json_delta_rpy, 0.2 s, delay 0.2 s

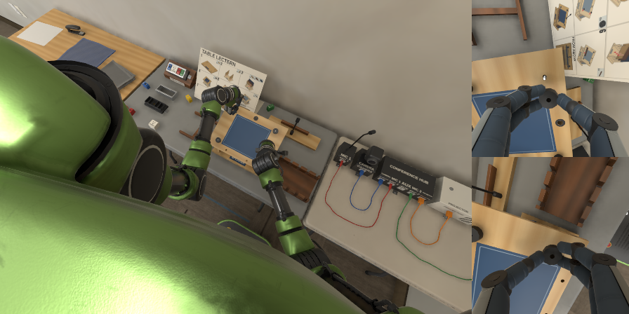R 496 99 939, 29 -2 -96, -87 -42 -26, 16, tips 0 -16 143, 12 18 146, -12 16 145. L 629 343 993, 30 -1 -95, 93 -24 29, 16, tips 0 17 144, 12 -15 146, -12 -17 145. Base. Camera 85 31 1792, 36 20 -91, 50 -87 0

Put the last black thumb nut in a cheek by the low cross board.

{"right": {"position": {"x": -0.7, "y": 2.7, "z": -8.7}, "rotation": {"roll": 0.1, "pitch": -0.5, "yaw": 0.5}, "grip": 0.01}, "left": {"position": {"x": 1.6, "y": 2.8, "z": -7.7}, "rotation": {"roll": -0.2, "pitch": -0.3, "yaw": 1.1}, "grip": 0.01}}
